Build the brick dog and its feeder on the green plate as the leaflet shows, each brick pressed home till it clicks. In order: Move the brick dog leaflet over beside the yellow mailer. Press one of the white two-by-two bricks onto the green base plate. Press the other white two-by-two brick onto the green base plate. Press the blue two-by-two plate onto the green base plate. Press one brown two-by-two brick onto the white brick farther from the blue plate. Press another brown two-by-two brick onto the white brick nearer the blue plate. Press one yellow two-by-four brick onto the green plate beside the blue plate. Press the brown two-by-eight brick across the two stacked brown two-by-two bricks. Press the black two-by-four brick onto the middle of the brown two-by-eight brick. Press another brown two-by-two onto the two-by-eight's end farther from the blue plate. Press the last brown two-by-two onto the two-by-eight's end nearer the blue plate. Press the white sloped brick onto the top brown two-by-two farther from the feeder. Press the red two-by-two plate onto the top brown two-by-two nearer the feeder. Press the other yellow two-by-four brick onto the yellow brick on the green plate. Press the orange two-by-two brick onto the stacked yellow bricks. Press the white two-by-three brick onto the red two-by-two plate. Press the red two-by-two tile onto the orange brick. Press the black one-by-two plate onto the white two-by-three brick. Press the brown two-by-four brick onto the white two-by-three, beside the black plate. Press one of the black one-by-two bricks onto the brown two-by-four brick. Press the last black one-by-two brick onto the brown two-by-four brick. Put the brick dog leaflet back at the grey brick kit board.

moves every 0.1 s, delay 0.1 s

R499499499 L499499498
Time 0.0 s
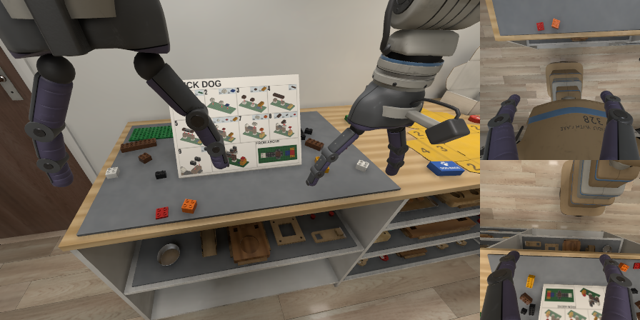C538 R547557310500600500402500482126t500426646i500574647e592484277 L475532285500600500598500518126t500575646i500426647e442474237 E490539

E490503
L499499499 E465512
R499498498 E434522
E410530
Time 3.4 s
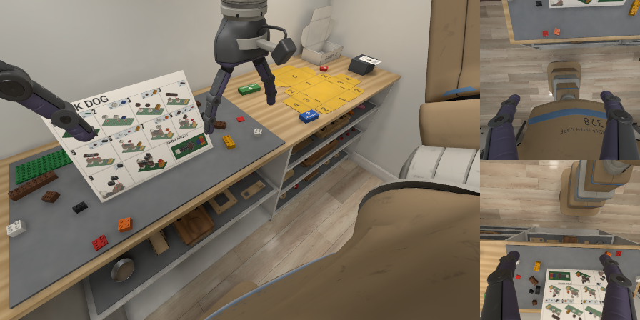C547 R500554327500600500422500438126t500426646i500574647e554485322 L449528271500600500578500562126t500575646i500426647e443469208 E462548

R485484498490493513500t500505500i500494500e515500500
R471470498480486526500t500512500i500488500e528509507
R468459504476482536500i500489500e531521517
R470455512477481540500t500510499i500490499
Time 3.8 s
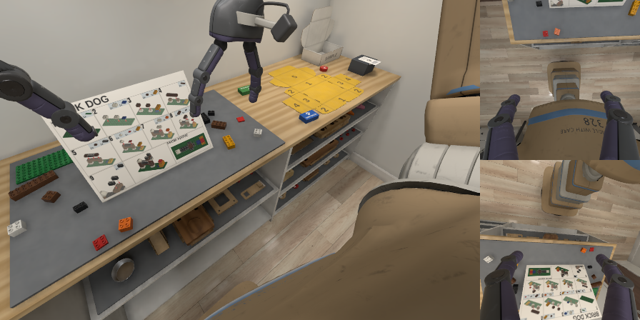C547 R492546326478595480434470431114t500434647i500565647e560486323 L449529271500600500578500562126t500575646i500426647e443469208 E462548

R475451521479481544500t500507500i500489500
R482451528482482546500t500506500i500489500
R491454534486484548500t500505500i500488500
R500458538490486550500t500506500i500489500
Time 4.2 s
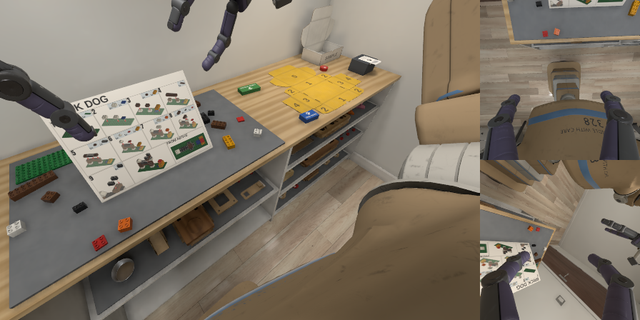C548 R480523337436549441497422438090t500444646i500551647e569505335 L449528271500600500578500562126t500575646i500426647e443469207 E462548

R510463542496490552500t500507500i500489500
R516468544500494552500t500508500i500488500
R519474544503499553500t500508500i500488500
R519480542503504552500t500508500i500490500
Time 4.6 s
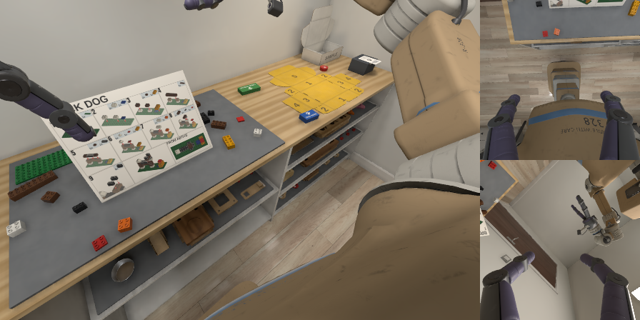C548 R484509352427502432552437442071t500452646i500539647e569520341 L449528271500600500578500562126t500575646i500426647e443469207 E462548

R519485539501509552500t500508500i500495500
R519490538499512552500t500508500i500497500
R519495536495515551500t500503500
R518499533491517550500t500508499i500485497
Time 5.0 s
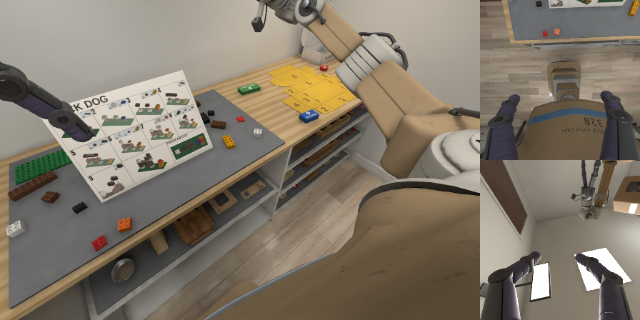C548 R493502370436450441572487432054t500462646i500532647e561542345 L448528271500600500578500562126t500575646i500426647e442469207 E462548

R518502531487519548500t500505500i500499500
R519503530484520547500t500505500
R521503529482521546500t500502500
R522502529479523545500
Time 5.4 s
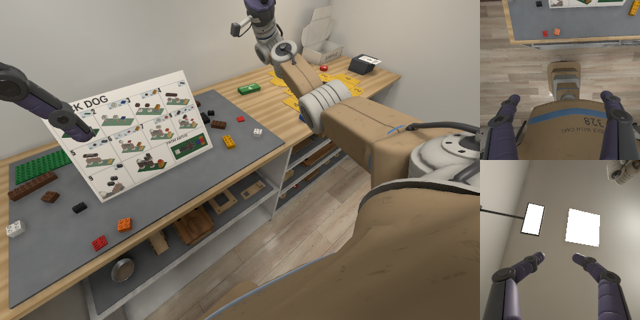C548 R503502386479406472543517412046t500467646i500530647e540564339 L449528271500600500578500562126t500575646i500426647e443469207 E462548

R525500528476523543500t500501500
R528498526474522541500
R533497525471522541500
R536495523470522539500
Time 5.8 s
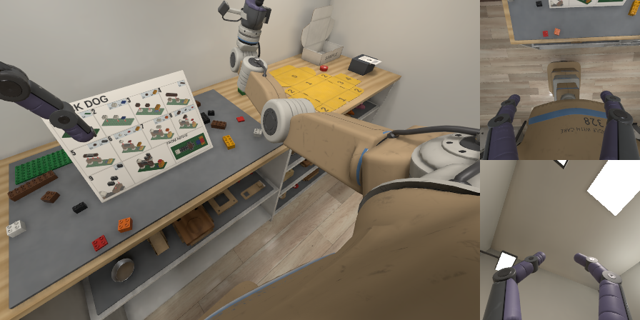C548 R515502398528404501508501400046t500468646i500531647e524565334 L449528271500600500578500562126t500575646i500426647e443469207 E462548

R541494520468520537500
R546494517466518537500
R551497513464516536500
R556498508462513535500
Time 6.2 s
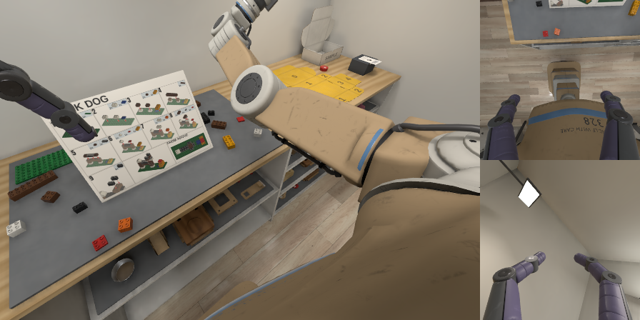C548 R535501408575439524490454412046t500468646i500531647e509550330 L449528271500600500578500562126t500575646i500426647e444469207 E462548

R562503501460509534500
R565508495460506535500
R567516486460503535500
R568523479460499535500
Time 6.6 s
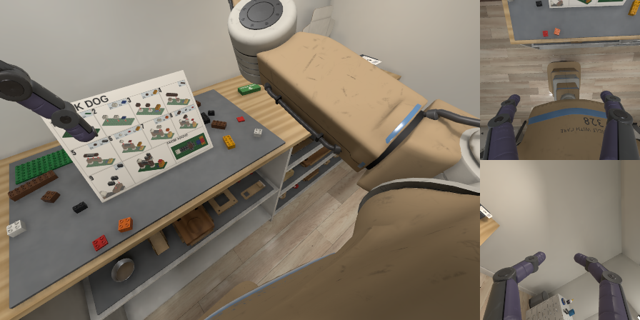C548 R562506410595498531514413452046t500468646i500531647e508525328 L449528271500600500578500562126t500575646i500426647e444469207 E462548

R566532470462494536500
R562539462464491537500
R556549454466488538500
R549556449469485539500e559464499
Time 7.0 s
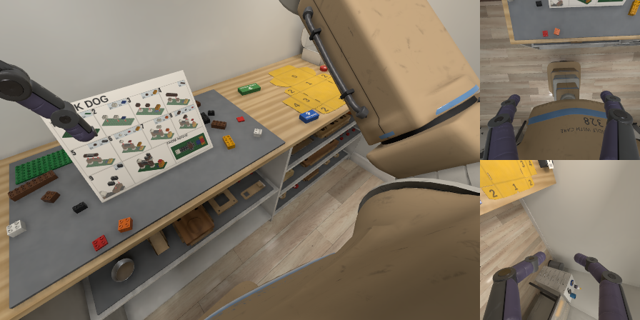C548 R589523397576561522561421506046t500468646i500531647e522503327 L449528271500600500578500562126t500575646i500426647e443469207 E462548

R535560447474482540500e560469494
R523562446478479540500e566474492
R509558451483479537500e564483491
R499550459488481533500e559492492
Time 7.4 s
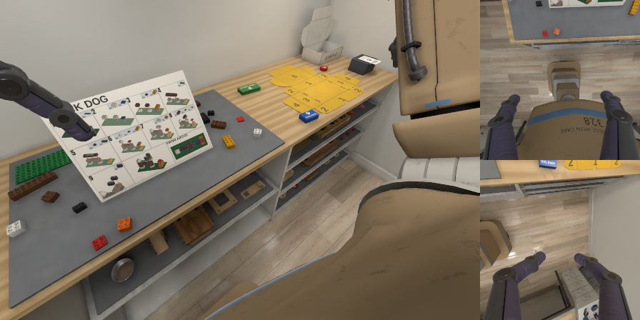C547 R601551375525597506584475548046t500468646i500531647e546489326 L449528271500600500578500562126t500575646i500426647e443469207 E462548

R497529475493488520500e539498495
R498509490
hold
R499497498500500500500
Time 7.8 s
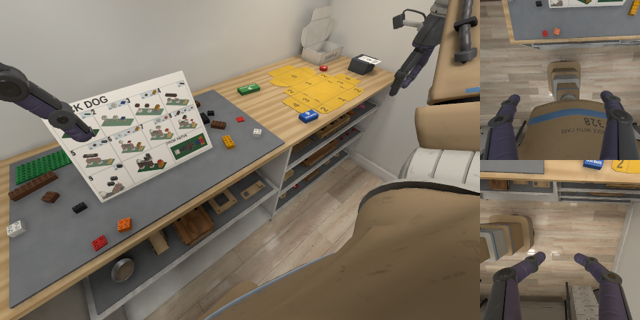C547 R599562366500600499579500561046t500468646i500531647e561487323 L448529271500600500578500562126t500575646i500426647e442469207 E462548

hold
hold
hold
hold
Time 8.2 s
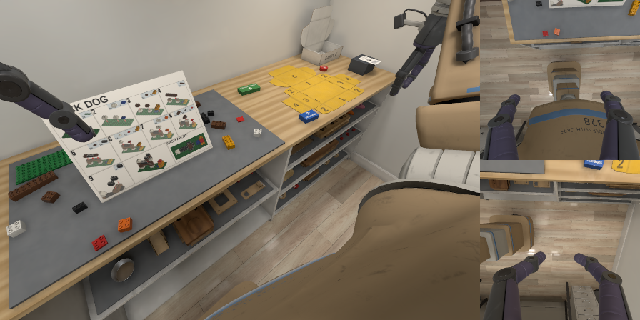C547 R600562366500600499579501561046t500468646i500531647e562487323 L448528271500600500578500562126t500575646i500426647e442469207 E462548

R499497497
R500497496
hold
hold
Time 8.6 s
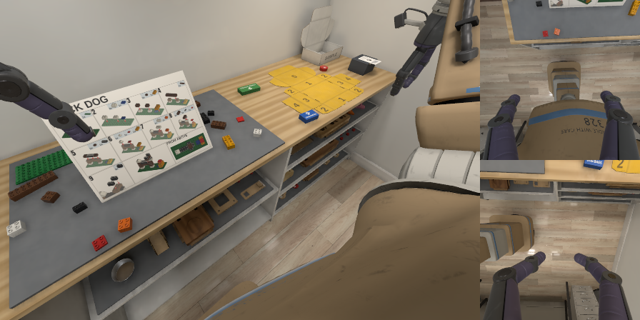C547 R600562366500600500579500561046t500468646i500531647e562487323 L448528271500600500578500562126t500575646i500426647e442469207 E462548

hold
hold
B499499503
B498498508
R500498498 B497497515
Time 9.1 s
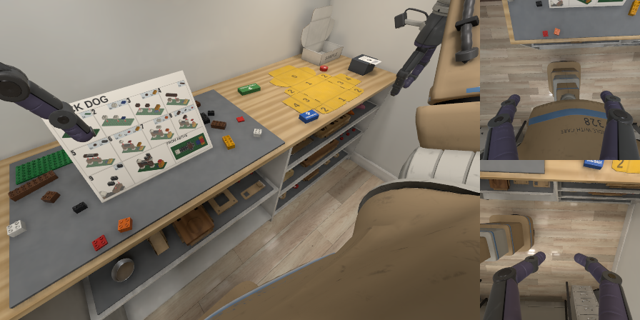C547 R600562366500600499579500561046t500468646i500531647e562487323 L448529271500600500578500562126t500575646i500426647e442469207 E462548

B495495522
B493493529
B492491535
B491489542
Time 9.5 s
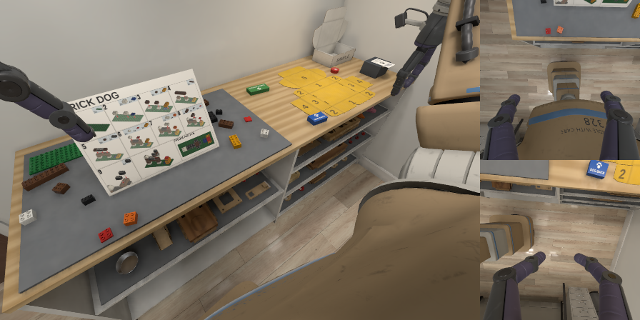C547 R600562366500600499579500561046t500468646i500531647e561487324 L448528271500600500578500562126t500575646i500426647e444469206 E462548

B490488547
B488486554
B487485559
B486484564
